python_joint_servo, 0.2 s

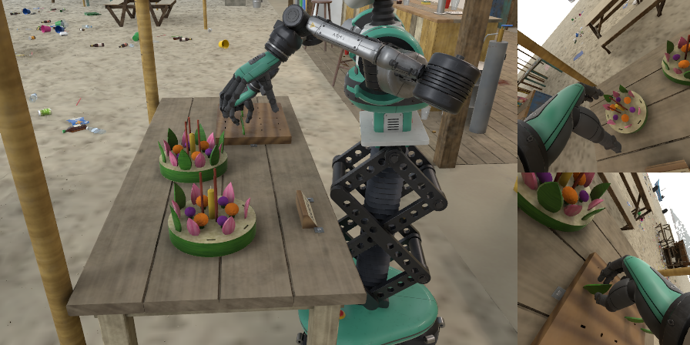R joints 95 45 -104 116 46 -74 63, 486 -126 54, -2 -27 -96, 97 23 -8, 21, tips 15 29 124, 24 65 125, 6 65 125, -10 40 66, -22 39 60. L joints 83 113 -52 136 86 -78 47, 349 400 281, -1 0 -100, -94 -34 0, 96, tips 15 12 123, 21 -106 124, 4 -106 125, -13 -107 122, -28 -104 102. Torso joints 259. Base. Camera 156 1364 612, 16 -88 -45, -98 -18 0
right.servo_j([1.651, 0.779, -1.822, 2.028, 0.798, -1.286, 1.108])
right.gripper.move(0.021)
right.move_thumb(0.015, 0.029, 0.124)
right.move_index(0.024, 0.065, 0.125)
right.move_middle(0.006, 0.065, 0.125)
right.move_ring(-0.010, 0.040, 0.066)
right.move_little(-0.022, 0.039, 0.060)
left.servo_j([1.446, 1.978, -0.901, 2.375, 1.500, -1.369, 0.817])
left.gripper.move(0.096)
left.move_thumb(0.015, 0.012, 0.123)
left.move_index(0.021, -0.106, 0.124)
left.move_middle(0.004, -0.106, 0.125)
left.move_ring(-0.013, -0.107, 0.122)
left.move_little(-0.028, -0.104, 0.102)
torso.move(0.259)
base.move(0.000, 0.000, 0.000)

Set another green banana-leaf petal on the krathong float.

right.servo_j([1.632, 0.777, -1.830, 2.023, 0.773, -1.276, 1.119])
right.gripper.move(0.018)
right.move_thumb(0.015, 0.030, 0.124)
right.move_index(0.024, 0.066, 0.125)
right.move_middle(0.006, 0.064, 0.125)
right.move_ring(-0.010, 0.041, 0.065)
right.move_little(-0.021, 0.039, 0.060)
